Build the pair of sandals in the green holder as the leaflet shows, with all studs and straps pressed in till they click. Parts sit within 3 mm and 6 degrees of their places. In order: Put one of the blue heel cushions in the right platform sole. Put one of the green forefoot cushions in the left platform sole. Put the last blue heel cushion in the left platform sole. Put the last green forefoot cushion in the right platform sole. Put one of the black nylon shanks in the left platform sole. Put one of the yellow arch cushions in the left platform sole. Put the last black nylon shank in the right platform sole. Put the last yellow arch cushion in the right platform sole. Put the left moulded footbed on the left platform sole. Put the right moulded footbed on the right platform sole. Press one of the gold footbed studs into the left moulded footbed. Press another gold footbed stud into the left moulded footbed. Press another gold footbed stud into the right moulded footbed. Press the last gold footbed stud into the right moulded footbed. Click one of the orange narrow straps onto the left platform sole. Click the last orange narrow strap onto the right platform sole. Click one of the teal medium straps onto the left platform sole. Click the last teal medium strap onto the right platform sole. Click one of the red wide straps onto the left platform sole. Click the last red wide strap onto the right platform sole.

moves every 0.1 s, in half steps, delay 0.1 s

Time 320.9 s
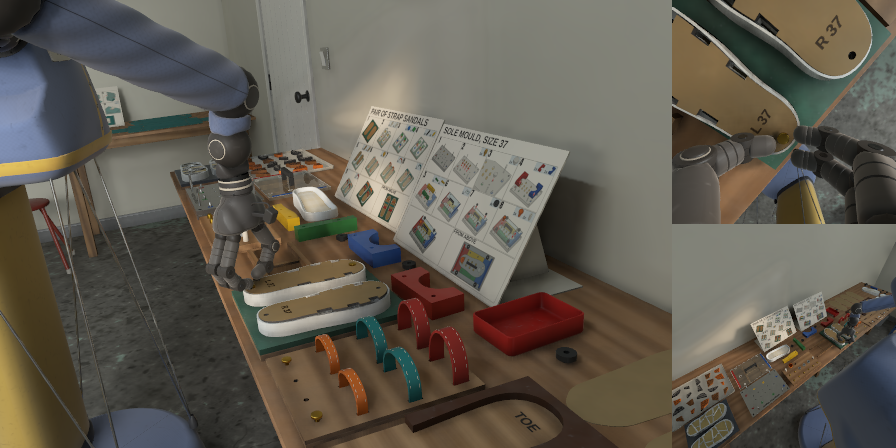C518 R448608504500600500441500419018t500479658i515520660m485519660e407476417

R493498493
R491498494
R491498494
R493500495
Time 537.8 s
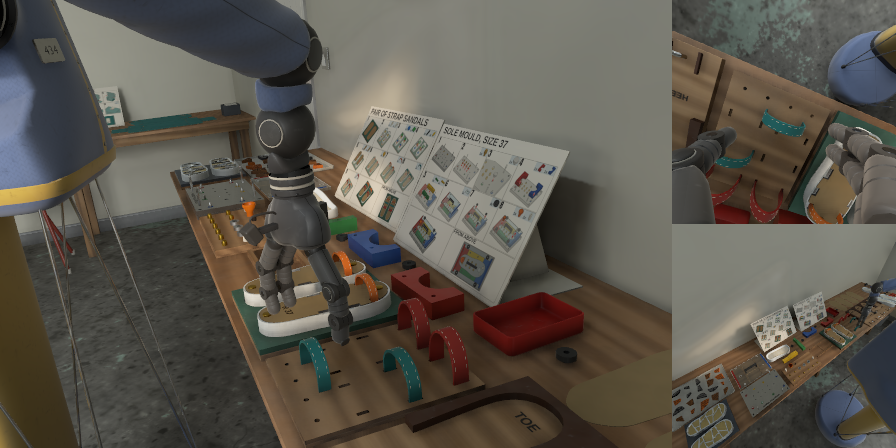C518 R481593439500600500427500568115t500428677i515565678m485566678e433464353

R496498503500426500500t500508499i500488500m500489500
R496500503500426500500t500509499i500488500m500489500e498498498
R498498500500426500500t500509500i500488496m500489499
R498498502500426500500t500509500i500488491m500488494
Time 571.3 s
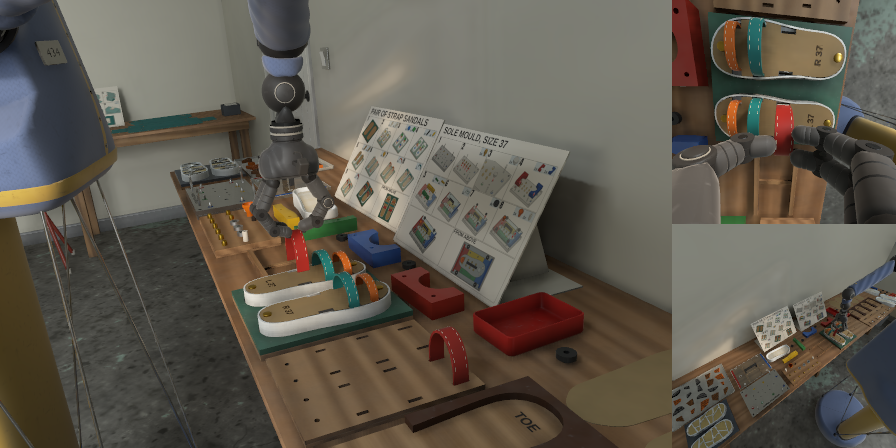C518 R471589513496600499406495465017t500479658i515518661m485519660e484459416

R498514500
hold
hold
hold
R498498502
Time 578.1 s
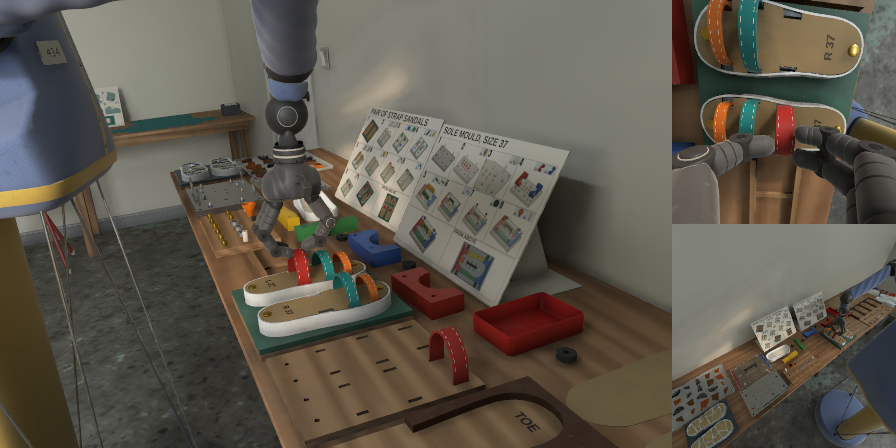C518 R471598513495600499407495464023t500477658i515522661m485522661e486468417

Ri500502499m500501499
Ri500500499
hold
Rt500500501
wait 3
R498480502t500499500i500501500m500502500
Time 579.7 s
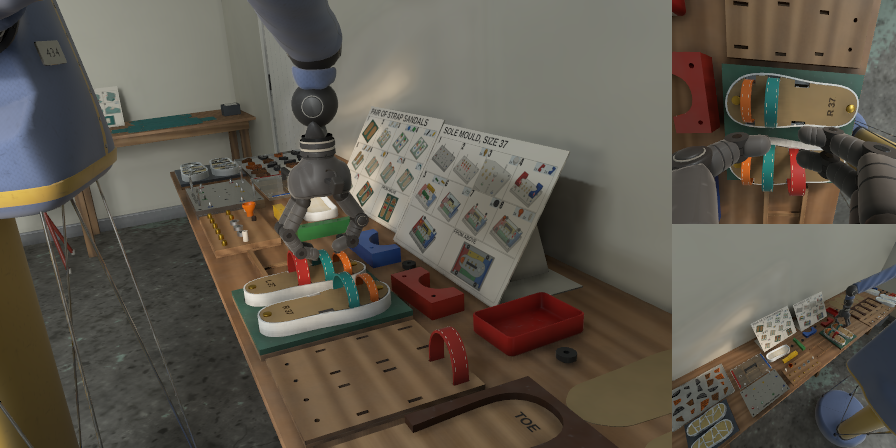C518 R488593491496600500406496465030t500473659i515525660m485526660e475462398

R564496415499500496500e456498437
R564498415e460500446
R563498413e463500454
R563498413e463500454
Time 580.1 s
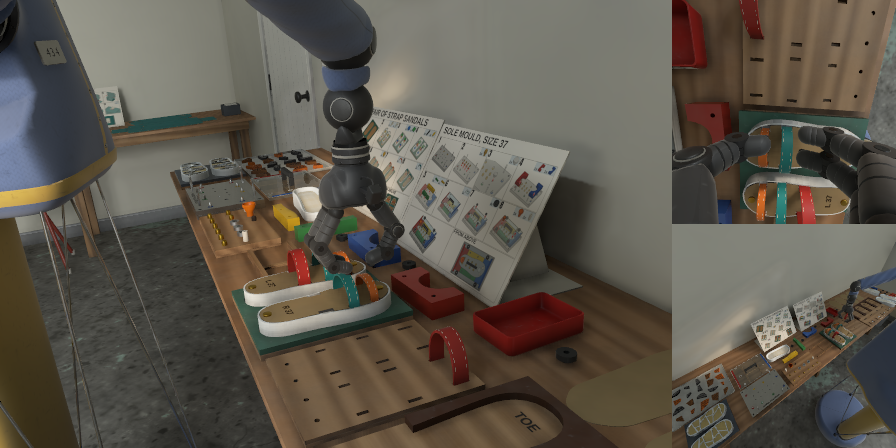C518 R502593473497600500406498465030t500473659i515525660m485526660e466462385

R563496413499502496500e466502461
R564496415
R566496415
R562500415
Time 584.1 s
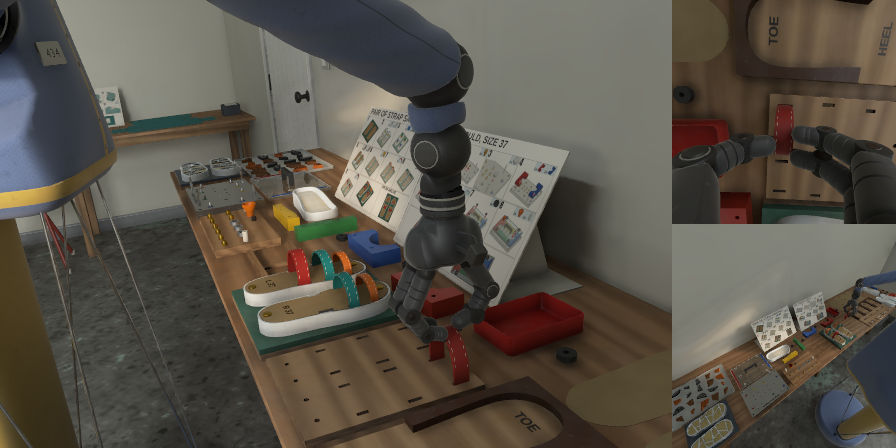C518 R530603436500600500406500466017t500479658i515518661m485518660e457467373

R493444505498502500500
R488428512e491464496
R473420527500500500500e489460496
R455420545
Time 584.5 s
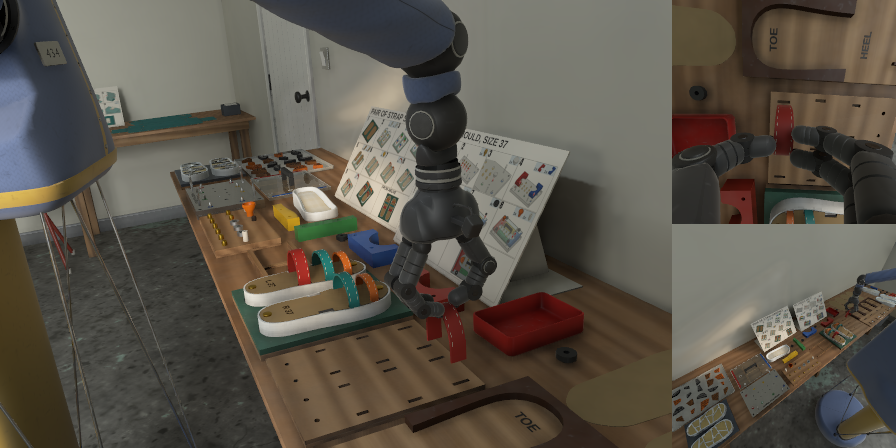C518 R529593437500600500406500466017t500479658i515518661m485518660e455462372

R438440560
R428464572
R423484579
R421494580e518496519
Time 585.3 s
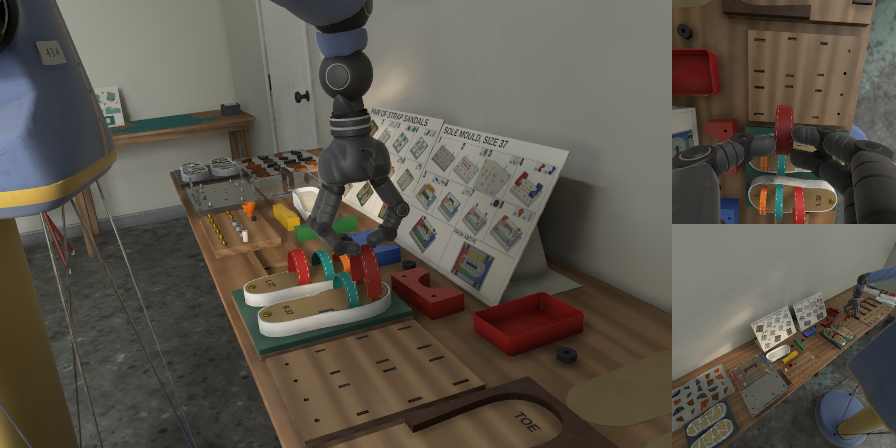C518 R500580465500600499406500466017t500479658i515518661m485518660e457455375

R424512573e533510537
R433528565e536516538
R455542545e527528527
R476546523e514534510
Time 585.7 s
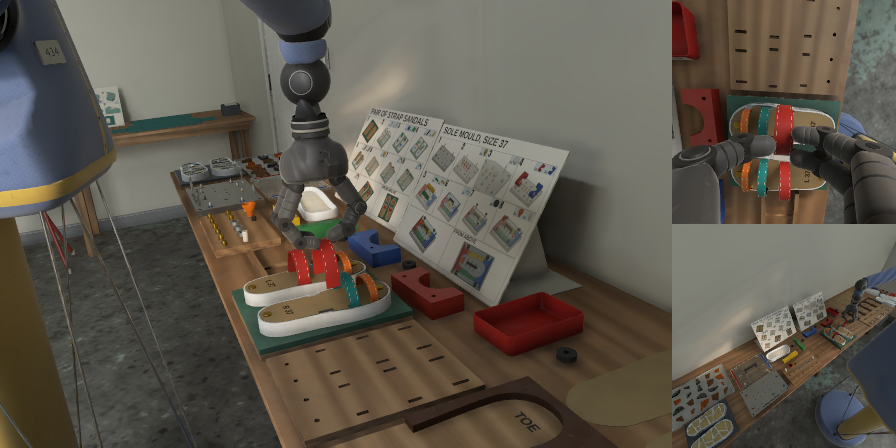C518 R485583480500600499406499466017t500479658i515518661m485518660e465456384

R489540508e504532497
R496526503e502522498
R498512502
R498502502
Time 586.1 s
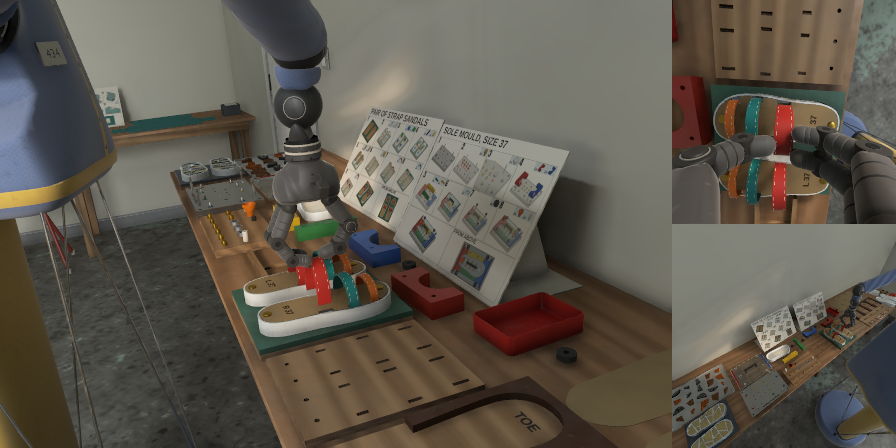C518 R482592483499600499406499466017t500479658i515518661m485518660e468462387

hold
hold
hold
hold
R498500500
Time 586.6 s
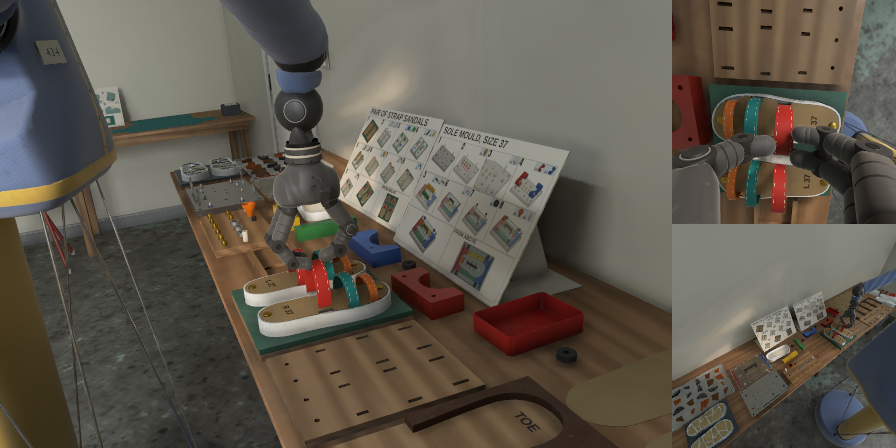C518 R482592483499600500406499466017t500479658i515518661m485518660e468462387

R498500500500498500500
R498502500
R496504503
R496506503
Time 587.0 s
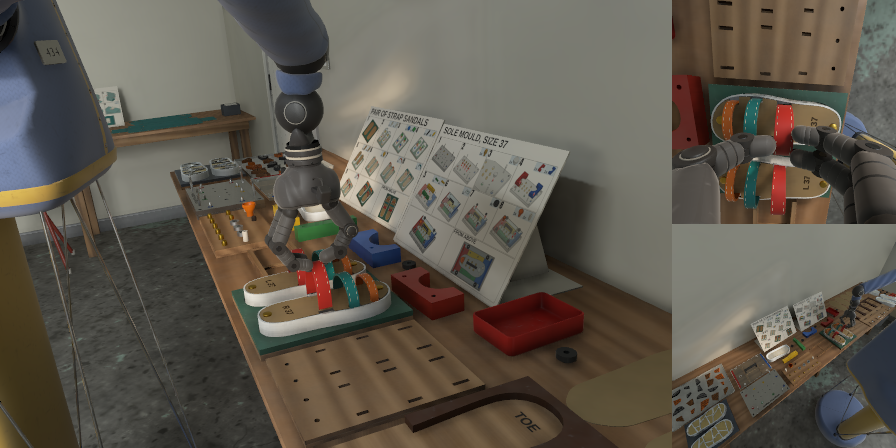C518 R482593482499600500406499465017t500479658i515518661m485518660e468463387

R498506502
R498506502
R496506503
R496506501t500508497i500491495m500492495
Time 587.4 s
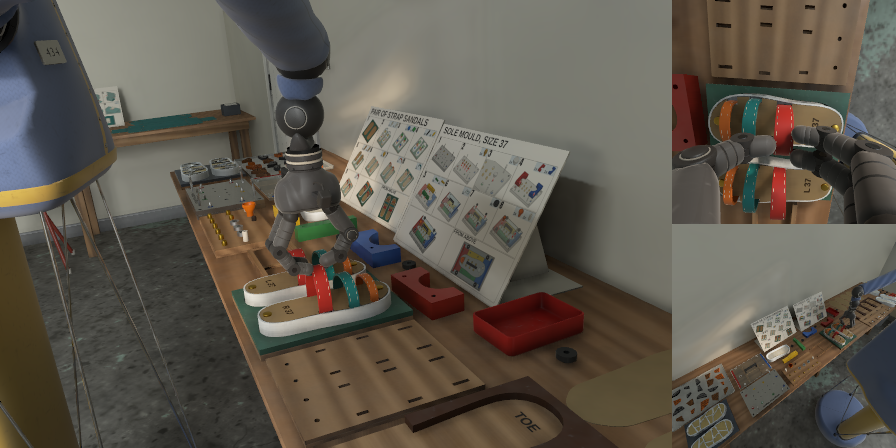C518 R482595483499600500406499465017t500479658i515518661m485518660e468464387

R498506500
R498506502
hold
hold
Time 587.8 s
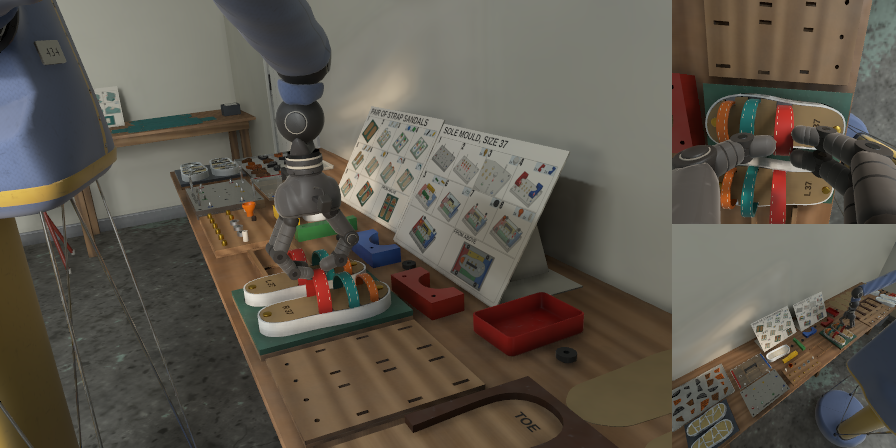C518 R482597483499600500406499465017t500479659i515518661m485518660e469465387

hold
R496498501t500511495i500488493m500489494
R498502500t500512495
R498506500i500487493m500488494
R498506502
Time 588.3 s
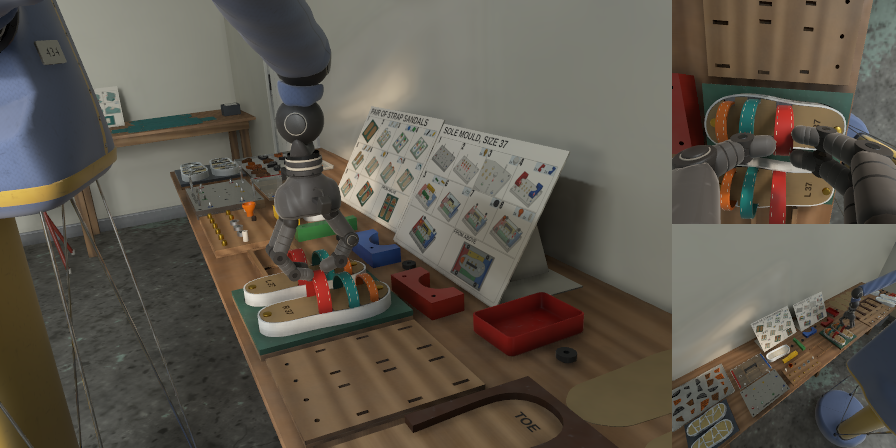C518 R482597482499600500406499465017t500479659i515518661m485518660e469466387

R498506502
R498510500
R498514500
R498516500
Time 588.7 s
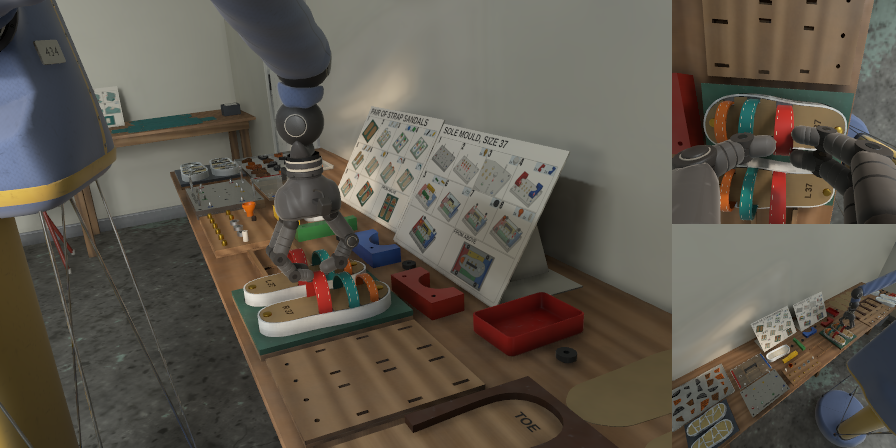C518 R482598483499600500406499465017t500479658i515518660m485518660e469466387

R498520500t500514493i500488495m500489495
R498522500
R498498500
hold
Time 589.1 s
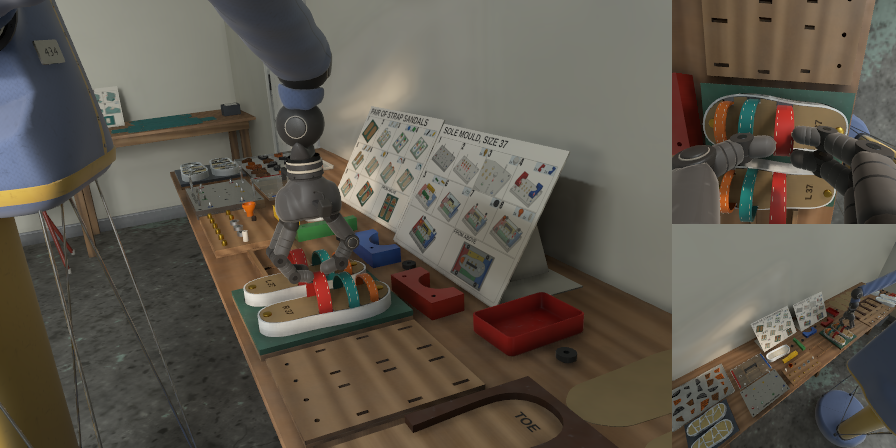C518 R482598483499600500406499465017t500479658i515518660m485518660e469467387

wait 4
R498496502
hold
hold
hold
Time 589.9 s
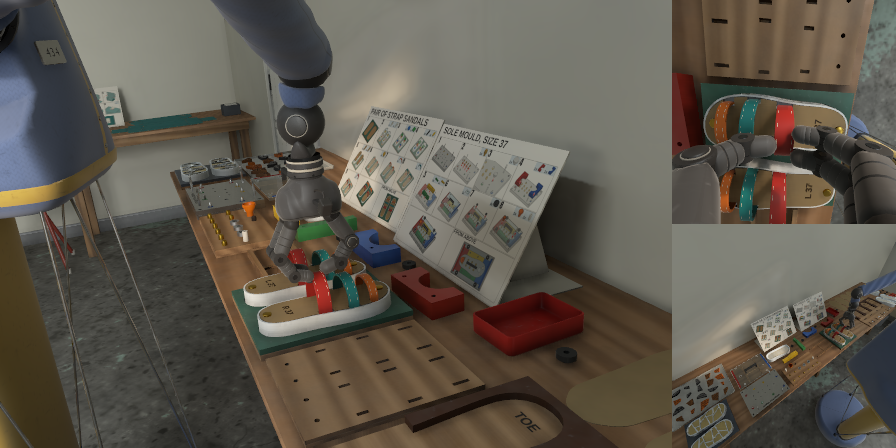C518 R482598483499600500406499465017t500480658i515519661m485519661e469467387

Rt500509495i500491495m500491495
R496498501t500503499i500497499m500497499
Rt500499500i500501500m500501500
Rt500497500i500503500m500503500
Rt500496500i500504500m500504500
Rt500495500i500506500m500506500
hold
R498498502t500499500i500502499m500502499
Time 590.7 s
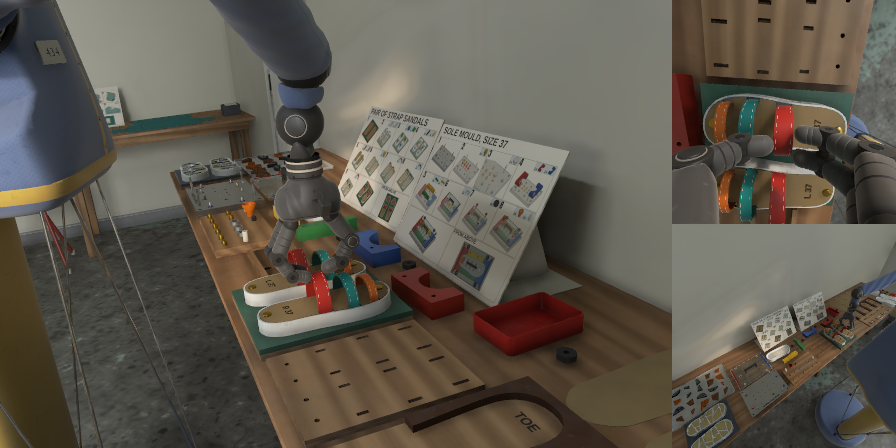C518 R482598482499600500406499465024t500475658i515522661m485522661e469467387

hold
hold
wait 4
R498478502t500495500i500505500m500505500
R496454503t500488503i500513504m500513504
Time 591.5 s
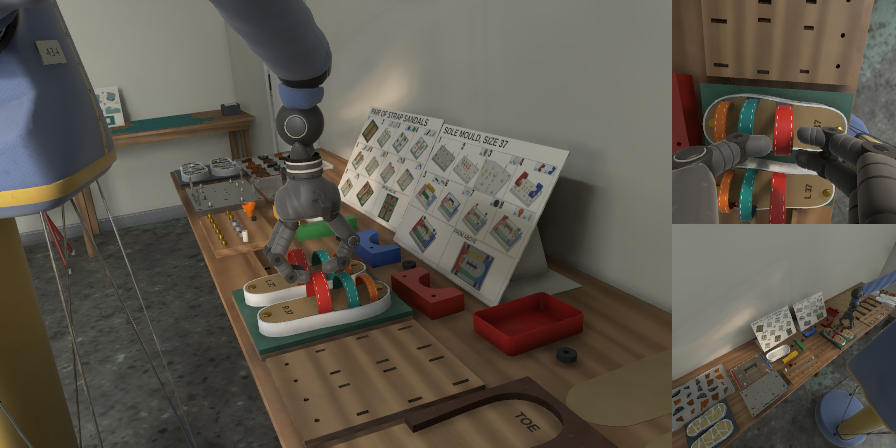C518 R482598482499600500406499465027t500474658i515524660m485524660e469467387

R482432503t500486510i500521517m500521517
R463424507t500477517i500524517m500524517
R443426509t500482514e483456487
R423434512e489458496
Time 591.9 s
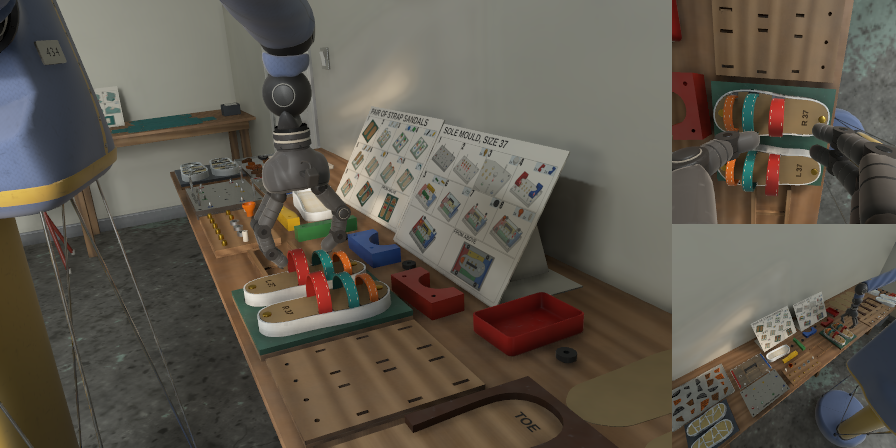C518 R477584483499600500406500465072t500454672i515548676m485548676e466460385

R411444514e491468496
R407452515e496474501
R411460514t500499499e499468508
R437470512t500499500e500464510
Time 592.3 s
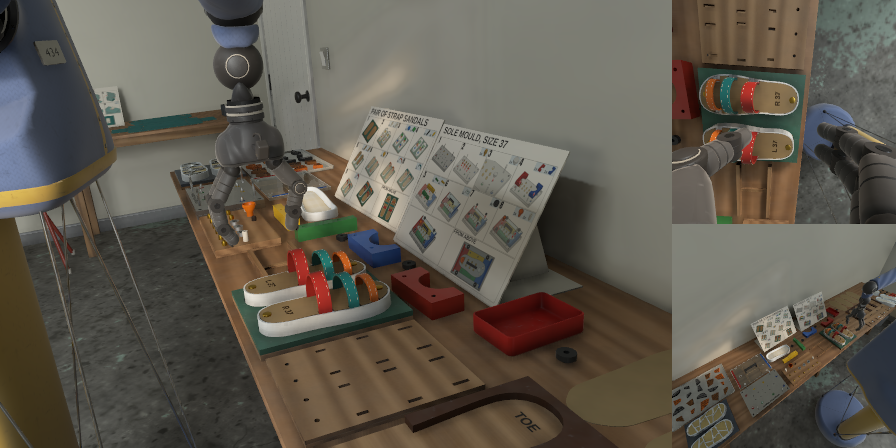C518 R458573485500600500406500465084t500446676i515552678m485552678e465452385

R469488506e496480503
R491496504
hold
hold
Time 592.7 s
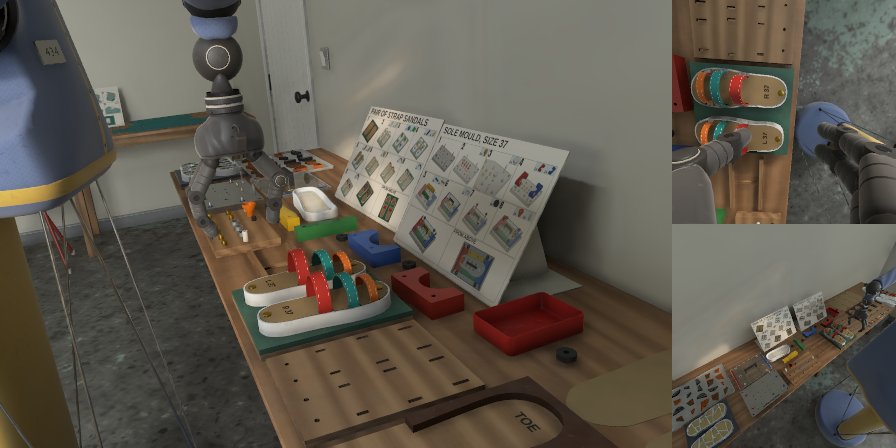C518 R453571486499600500406499465085t500445676i515552678m485552678e466446388

hold
hold
hold
hold
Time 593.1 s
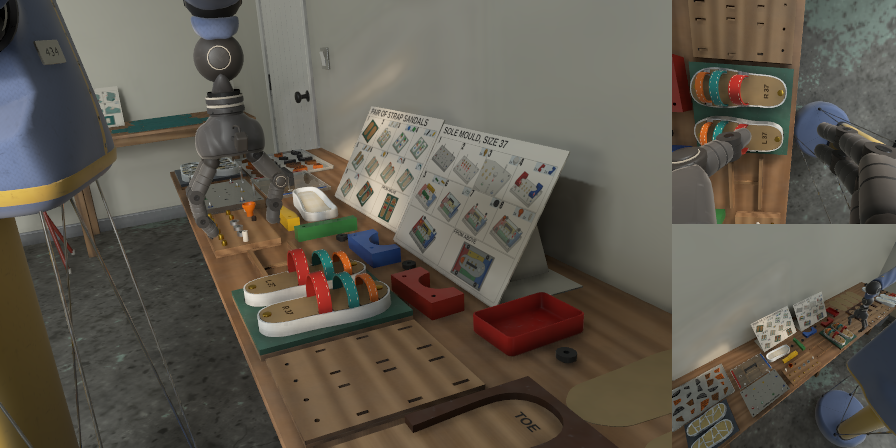C518 R453571486499600500406499465085t500445676i515552678m485552678e466446388

hold
hold
hold
hold
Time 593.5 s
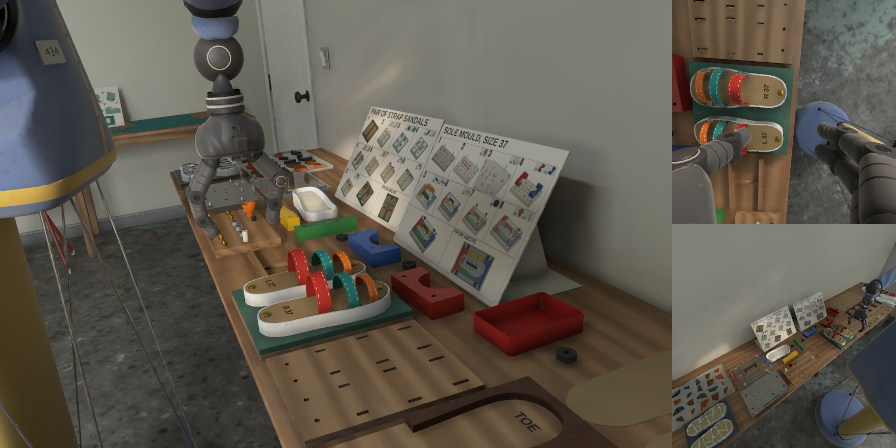C518 R453571486499600500406499465085t500445676i515552678m485552678e466446388

done
